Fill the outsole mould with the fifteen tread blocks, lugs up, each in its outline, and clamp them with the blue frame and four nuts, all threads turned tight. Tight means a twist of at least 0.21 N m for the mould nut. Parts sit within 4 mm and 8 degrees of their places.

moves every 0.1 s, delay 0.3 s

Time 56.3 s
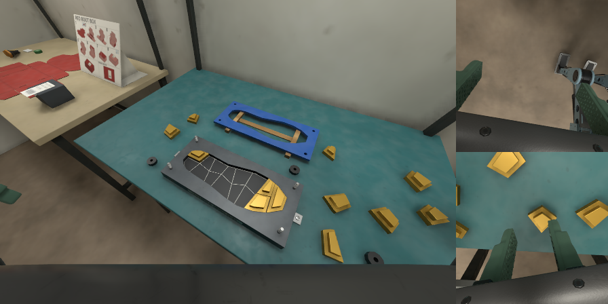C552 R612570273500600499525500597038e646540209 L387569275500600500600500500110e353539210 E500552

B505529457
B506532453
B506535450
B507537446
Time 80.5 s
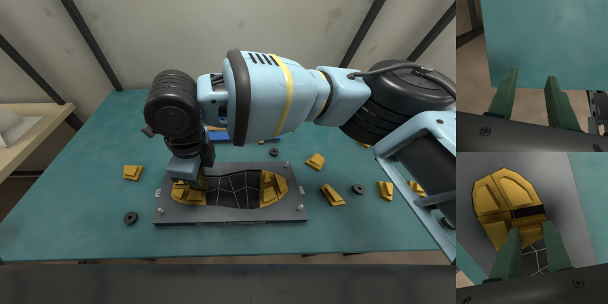C552 R482587294500600500516500599025e559535296 L386569275500600500598500482032e353539210 E500552

R496502500
R495501500
R496501500
R496501500
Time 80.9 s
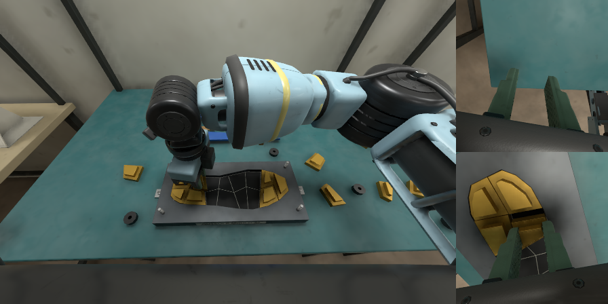C552 R481589294500600500516500599025e559536296 L386569275500600500598500482032e353539210 E500552

R496501500
hold
R499500500
hold
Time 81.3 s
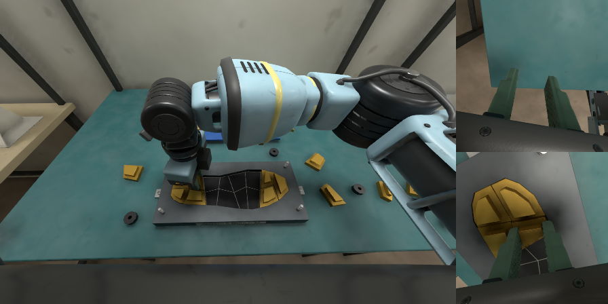C552 R480590294500600500516500599025e557537296 L386569275500600500598500482032e353539210 E500552

hold
R499500500500500500510
R499500500500500500506
hold
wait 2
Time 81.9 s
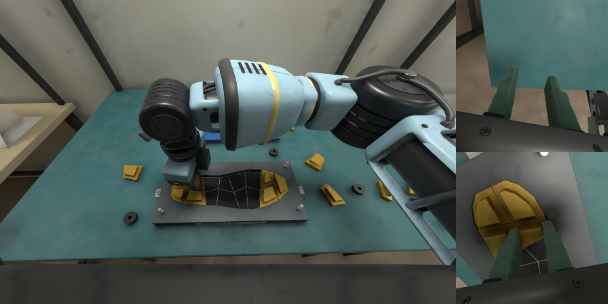C552 R479590294501600500516500599032e556537296 L386569275500600500598500482032e353539210 E500552

hold
R501495500
R503488501
R511483504500501500500
R523481507500502500509
R540487512500504500500
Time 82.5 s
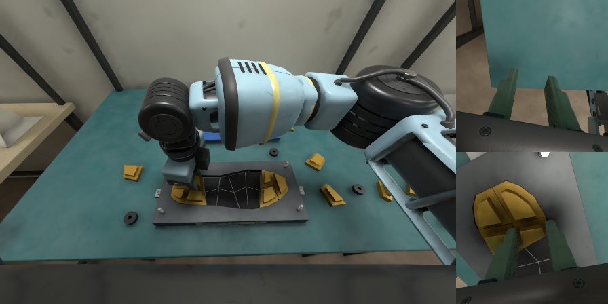C552 R479589294500600500516500599031e556537296 L386569275500600500598500482032e353539210 E500552

R554495515500505500500e553497497
R561499518500506500500e559501493
R564500518500506500500e560501488
R564501518499506500500e560502483
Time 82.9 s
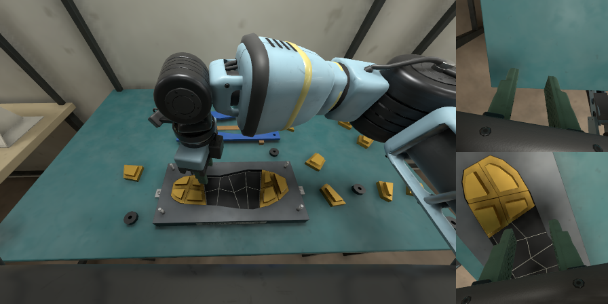C552 R489583297500600501519499598040e566534296 L386569275500600500598500482032e353539210 E500552

R564500518499507500500
R564500518499507499500
R564500518500506499500
R563500518500506500500
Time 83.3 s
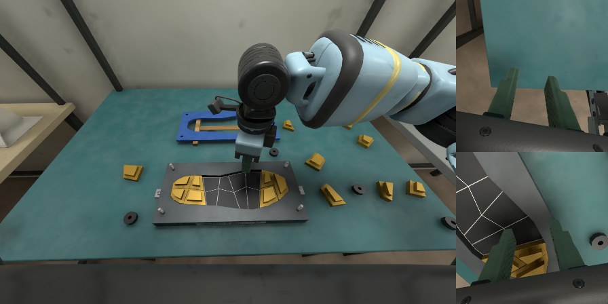C552 R516582304500600500528500596040e592534291 L386569275500600500598500482032e353539210 E500552

R565500519500506500500e540503470
R564500518500506499500e535500470
R563500518500507499500e529501472
R563500518500507500500e525501473
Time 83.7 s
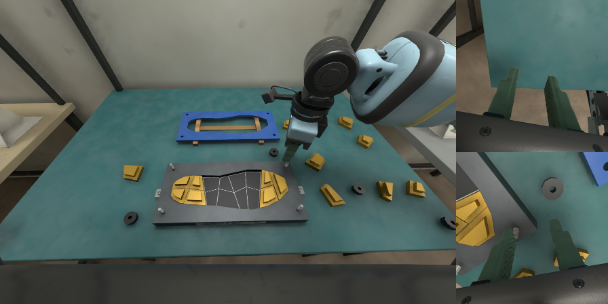C552 R544583312499600500537500593040e613537279 L386570275500600500598500482032e353539210 E500552

R564500519500506500500
R564500519500506500500
R564501519500506500500
R562501518500506500500
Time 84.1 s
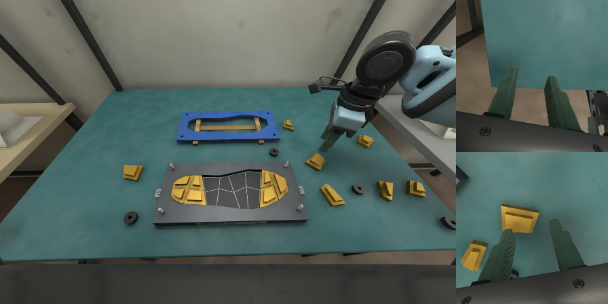C552 R572583320499600500546500589040e626537267 L386570275500600500598500482032e353539210 E500552

R560503517500506499500
R549507514500505499500e503500496
R536510511500504499500e501500498
R520510507
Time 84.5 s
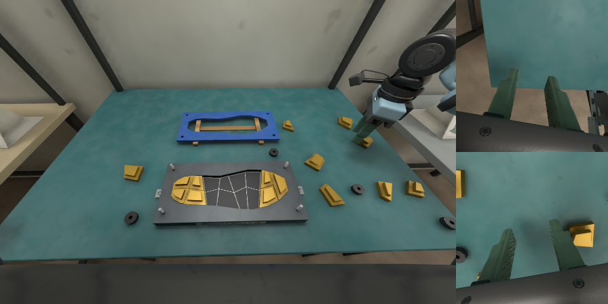C552 R599583328499600500554501584040e632539259 L386570275500600500598500482032e353539210 E500552

R508508503501501500500
R502505501
hold
hold
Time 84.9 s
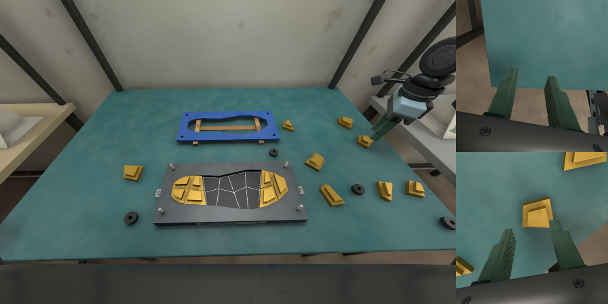C552 R616586333499600500559501581040e633540258 L386570275500600500598500482032e353539210 E500552

hold
hold
R499501500
R499503501500500499500
R499508502
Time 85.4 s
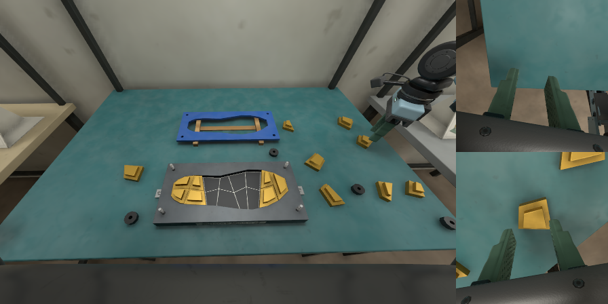C552 R616588333499600500559500581040e633540258 L386570275500600500598500482032e353539210 E500552

R498512502
R499514501
R500513501
R500509500
